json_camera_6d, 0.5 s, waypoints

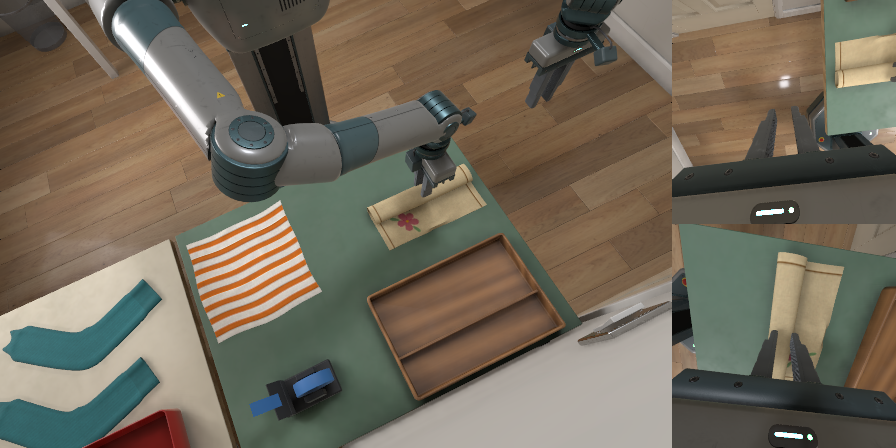R 201 -88 948, 11 38 92, 41 83 -39, 22. L 431 -269 868, 11 38 92, -90 42 -7, 26. Base. Camera 1702, -11 -38 -92
{"right": {"position": [0.201, -0.088, 0.948], "rotation": [0.907, -0.416, 0.062, 0.405, 0.827, -0.391], "gripper": 0.022}, "left": {"position": [0.431, -0.269, 0.868], "rotation": [0.411, 0.824, -0.389, -0.905, 0.421, -0.066], "gripper": 0.026}, "base": [0.000, 0.000, 0.000]}

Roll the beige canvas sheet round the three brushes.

{"right": {"position": [0.218, -0.053, 0.937], "rotation": [0.909, -0.412, 0.062, 0.402, 0.827, -0.394], "gripper": 0.026}, "left": {"position": [0.432, -0.268, 0.868], "rotation": [0.411, 0.826, -0.386, -0.905, 0.420, -0.065], "gripper": 0.026}, "base": [0.000, 0.000, 0.000]}
